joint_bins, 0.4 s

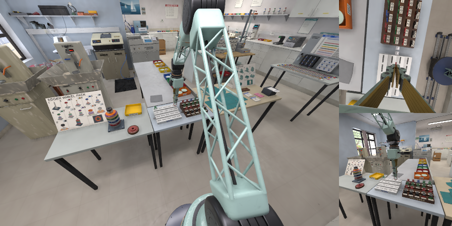R joints 11 46 86 1 48 78, 891 -169 169, 0 1 -100, -100 0 0, 2. Torso joints 148. Camera 60 182 786, 72 -25 -65, -33 -94 0

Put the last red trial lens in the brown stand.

150 132 120 128 132 106 0 128
